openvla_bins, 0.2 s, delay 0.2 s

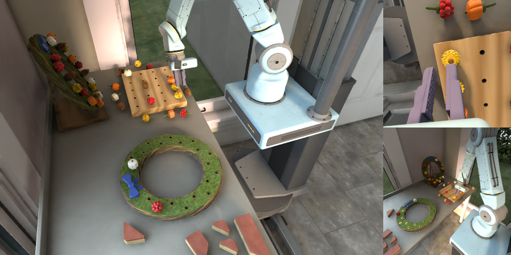R -50 -173 1089, 10 92 37, -94 21 -28, 15. Base. Camera 724, 0 -72 -69

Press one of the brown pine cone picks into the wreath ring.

131 120 150 137 124 127 52 128 128 128
